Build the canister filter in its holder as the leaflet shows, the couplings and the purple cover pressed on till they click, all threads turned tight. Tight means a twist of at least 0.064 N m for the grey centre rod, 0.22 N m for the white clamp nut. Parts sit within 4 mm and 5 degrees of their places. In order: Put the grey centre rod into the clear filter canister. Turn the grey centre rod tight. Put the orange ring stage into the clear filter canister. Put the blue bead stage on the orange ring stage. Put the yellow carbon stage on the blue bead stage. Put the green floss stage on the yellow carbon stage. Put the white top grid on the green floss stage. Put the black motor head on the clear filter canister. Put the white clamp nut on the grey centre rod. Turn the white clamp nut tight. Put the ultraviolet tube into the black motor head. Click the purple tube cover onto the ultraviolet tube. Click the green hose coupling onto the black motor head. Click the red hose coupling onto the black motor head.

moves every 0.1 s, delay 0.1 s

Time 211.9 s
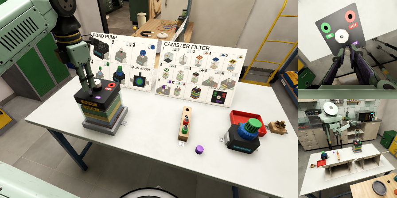C543 R444576348500600500577500436016e419544267 E500544

R500505498
R500506499
R500505500
R500505500
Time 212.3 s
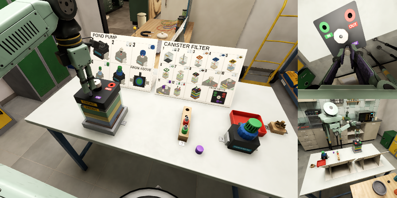C543 R444578348500600500577500436016e418545266 E500544

R500506500
R500506500
R500506500
R500506500
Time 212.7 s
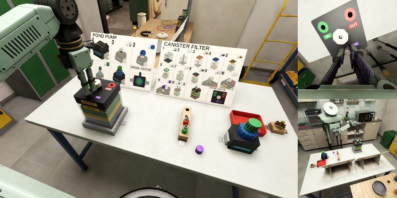C543 R444581348500600500577500436016e418546266 E500544

R500506500
R500506500
R500506500
R500505500
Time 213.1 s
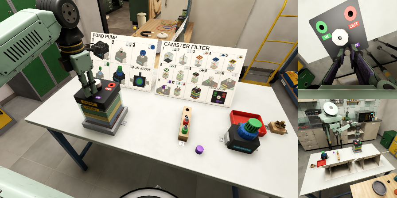C543 R444583348500600500577500436016e417547266 E500544

R500505500
R500505500
R500506500
R500506500
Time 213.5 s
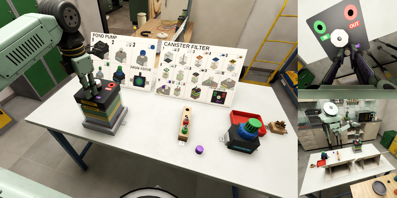C543 R444585348500600500577500436016e417548265 E500544

R500505500
hold
R500500500
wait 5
R500500500500500500514
hold
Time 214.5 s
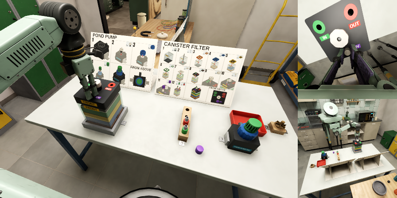C543 R444586348500600500577500436016e416549265 E500544

hold
hold
hold
hold
